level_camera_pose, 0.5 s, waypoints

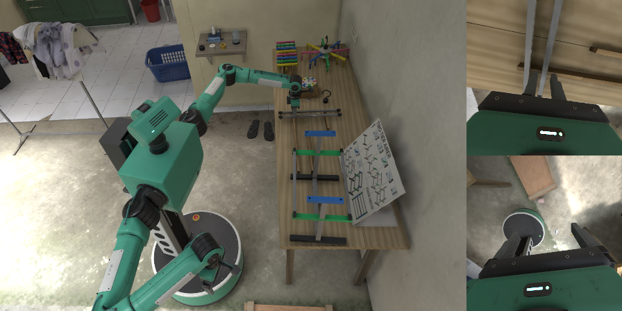R -180 1084 413, 0 100 0, -32 0 -95, 110. L 216 1272 1417, 0 100 0, -6 0 -100, 26. Base. Camera 1340, -8 75 66, 99 11 0
R455771353500600500468500405110 L554818604500600500494500400026 B500500500

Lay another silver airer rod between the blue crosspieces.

L554824604501600500494500400026
